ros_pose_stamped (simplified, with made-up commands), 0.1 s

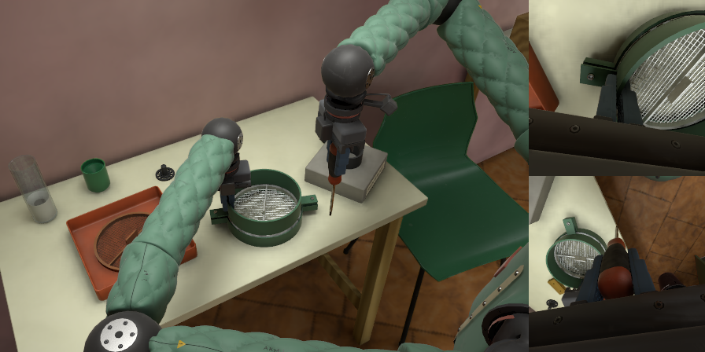R 508 -11 286, 0 0 -100, -80 60 0, 28. L 754 45 61, 0 0 -100, -70 -71 0, 4. Camera 190 665 940, 43 -59 -68, -81 -59 -1
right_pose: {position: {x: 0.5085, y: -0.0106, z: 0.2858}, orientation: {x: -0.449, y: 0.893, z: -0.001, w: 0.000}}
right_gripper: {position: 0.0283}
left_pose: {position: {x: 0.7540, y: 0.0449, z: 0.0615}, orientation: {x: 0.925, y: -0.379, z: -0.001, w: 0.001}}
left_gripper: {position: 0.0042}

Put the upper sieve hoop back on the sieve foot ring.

right_pose: {position: {x: 0.5084, y: -0.0110, z: 0.2860}, orientation: {x: -0.449, y: 0.893, z: -0.001, w: 0.000}}
right_gripper: {position: 0.0000}
left_pose: {position: {x: 0.7543, y: 0.0445, z: 0.0599}, orientation: {x: 0.925, y: -0.379, z: -0.003, w: 0.005}}
left_gripper: {position: 0.0000}
